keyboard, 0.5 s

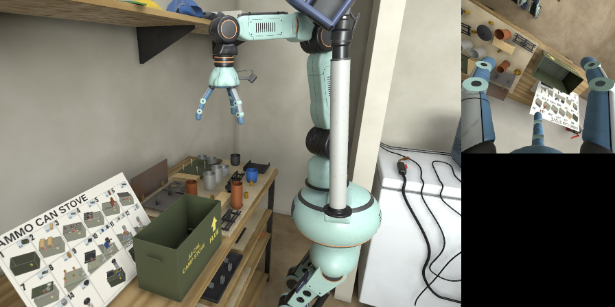R -20 195 907, 0 100 0, -37 0 -93, 142, tips 0 -82 147, 71 41 147, -71 41 147. Base. Camera 659, 0 34 94, 100 0 0

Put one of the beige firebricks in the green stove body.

> a20 f35 w43 e11 x31 thumb 0 17 0 index -18 -10 0 middle 18 -10 0
